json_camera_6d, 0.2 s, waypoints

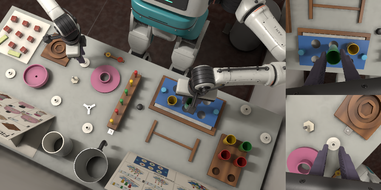R -263 -164 1215, 1 29 96, -6 -95 29, 28. L 178 26 1066, 1 29 96, -98 -18 7, 34. Base. Camera 1185, -1 -29 -96
{"right": {"position": [-0.263, -0.164, 1.215], "rotation": [-0.998, 0.062, -0.008, -0.062, -0.954, 0.292], "gripper": 0.028}, "left": {"position": [0.178, 0.026, 1.066], "rotation": [-0.195, 0.939, -0.284, -0.981, -0.183, 0.071], "gripper": 0.034}, "base": [0.000, 0.000, 0.000]}

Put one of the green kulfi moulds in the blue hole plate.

{"right": {"position": [-0.263, -0.164, 1.216], "rotation": [-0.998, 0.062, -0.008, -0.061, -0.955, 0.291], "gripper": 0.028}, "left": {"position": [0.177, 0.027, 1.071], "rotation": [-0.195, 0.939, -0.283, -0.981, -0.184, 0.067], "gripper": 0.025}, "base": [0.000, 0.000, 0.000]}
